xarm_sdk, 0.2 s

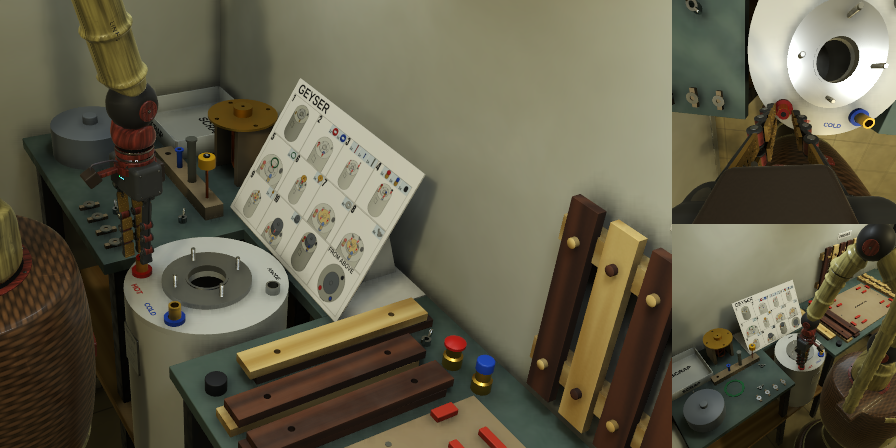R 319 130 74, 0 -1 -100, 26 -97 1, 25. Base. Camera 5 -1181 986, 40 75 -54, 90 -43 7
arm.set_servo_cartesian([319.0, 129.6, 73.8, 179.5, 0.2, 15.1])
arm.set_gripper_position(161)
base.move(0.0, 0.0, 0.0)

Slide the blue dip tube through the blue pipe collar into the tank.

arm.set_servo_cartesian([324.6, 140.0, 99.2, 179.6, 0.0, 15.1])
base.move(0.1, 0.0, 0.0)
